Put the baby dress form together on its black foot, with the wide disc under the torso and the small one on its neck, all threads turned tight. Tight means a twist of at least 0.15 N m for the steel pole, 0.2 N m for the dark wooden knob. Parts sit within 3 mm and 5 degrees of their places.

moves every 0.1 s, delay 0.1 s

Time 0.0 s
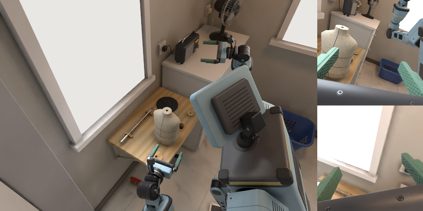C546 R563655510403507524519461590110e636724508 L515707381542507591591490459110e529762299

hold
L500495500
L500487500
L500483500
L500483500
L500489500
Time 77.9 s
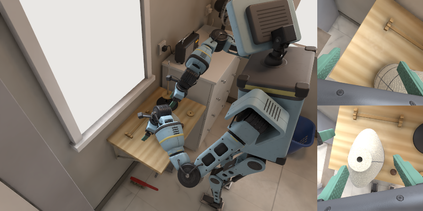C546 R516708455456590506512499599082e583643515 L484731419461591514522494597105e538704346

R496503490 L502527456495496496500
L502524461495496496500
R500499501500500501500 L502518470497497497500
L501512480498498498500
L501506490
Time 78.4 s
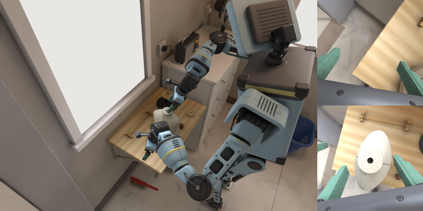C546 R515708452454589506510499600082e582644513 L484743400466594505515500599105e544699333

hold
L500500500
hold
R499502500
R497510499
R495518498
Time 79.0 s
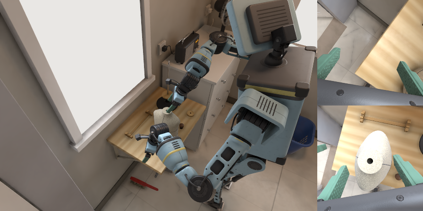C546 R514710452454589506510499599082e582645512 L484743400466594505515500599105e544699332

R494520499
R494518499
R496517500
R497515501
R498508500
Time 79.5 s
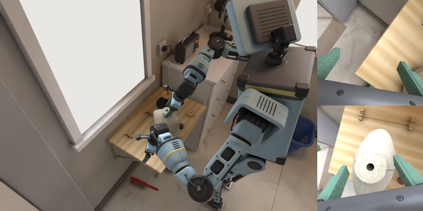C546 R512720452454589506510499599082e581651510 L484743400466594505515500599105e544699332

hold
R500500500
R500500500500500500465
hold
hold
hold
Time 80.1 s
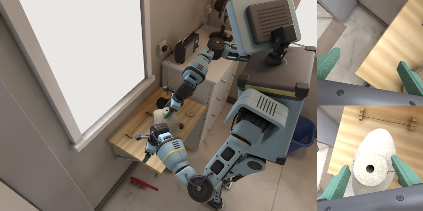C546 R511720452454589506510499600064e580652510 L484743400466594505515500599105e544699332

hold
hold
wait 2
R502491500
R503480500
R505468502500499500500
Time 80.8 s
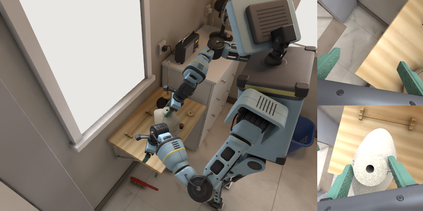C546 R512717452454589506510499599064e581649511 L484743400466594505515500599105e544699332

R508461505e505475510
R505456514e508473515
R501455522e511475519
R498453527e512476520
R498453527e513478519
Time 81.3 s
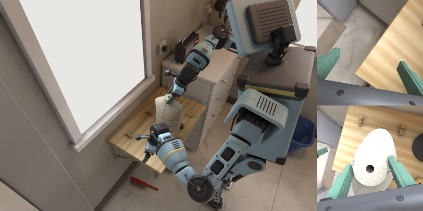C546 R514694461455589505509499600064e586636520 L484743400466594505515500599105e544699332

R498453526500501500500e512480515
R497451525e513478512
R497454525500502500500e512480510
R497452525e512482509
R498452525500502501500e512482507
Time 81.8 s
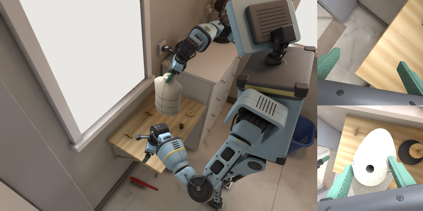C546 R513668475456589507511498599064e593625526 L484744400466594505515500599105e544699332

R499452525500502501500e512481505
R499453525500502500500e512482503
R499453526e510483501
R500452526500502501500e510483500
R501454527e510484499
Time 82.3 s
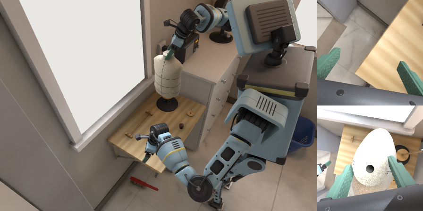C546 R513642489456589508515498599064e598616527 L484744400466594505515500599105e544699332

R502454528500502501500
R503453529500502501500
R504458532500503501500
R504460535500503501500
R505467540500503501500
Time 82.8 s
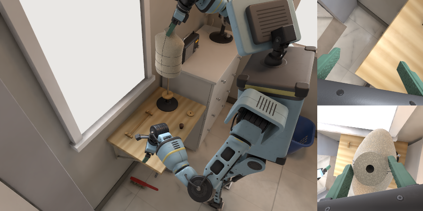C546 R515617509456589510519499598064e603607524 L484743400466594505515500599105e544699332

R505477545501504501500
R504491546501504501500
R502504543500504500500
R501510532499503499500
R501508520499502500500
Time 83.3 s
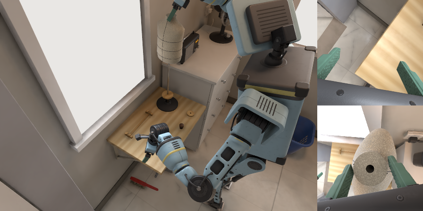C546 R517616530457589513525498597064e605608529 L484743400466594505515500599105e544699332

R500503508
R501500502
hold
hold
R500499499
R500501499
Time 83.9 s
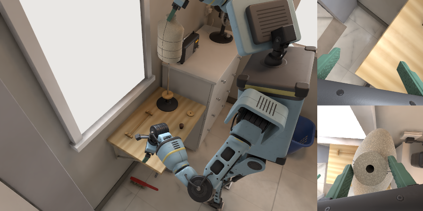C546 R517617532457589513526499596064e606609531 L484743400466594505515500599105e544699332

R500503499500501500500
R501504499
R501504500
R501503500
R500503500
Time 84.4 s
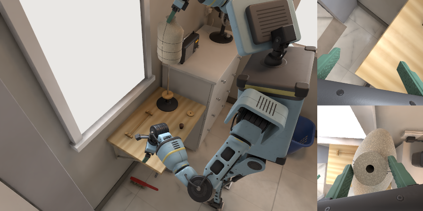C546 R516620532457589513527499596064e606610533 L484743400466594505515500599105e544699332

R500504499
R501504499
R501504500
R501503500
R501504500
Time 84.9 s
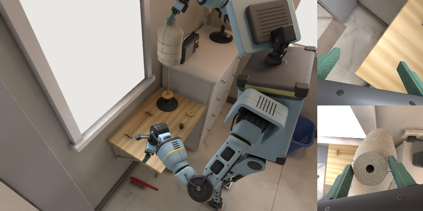C546 R516623532457589513527499596064e607612535 L484743400466594505515500599105e544699332

R501503499
hold
hold
hold
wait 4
R501507500
